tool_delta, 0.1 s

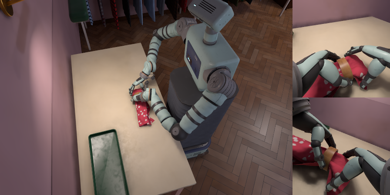R -60 1113 843, 4 88 -47, -97 -7 -23, 81, tips 13 -10 103, 18 89 104, 4 89 105. L -53 1099 807, 9 75 65, 93 -31 22, 58, tips 12 -5 104, 17 -76 105, 4 -75 105. Base. Camera 1133, 0 81 59, 100 0 0

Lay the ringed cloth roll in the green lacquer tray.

R500500500500500500498t500508501i500493501m500496500 L500500500500500500485t501475496i500517499m500507500 B500500500
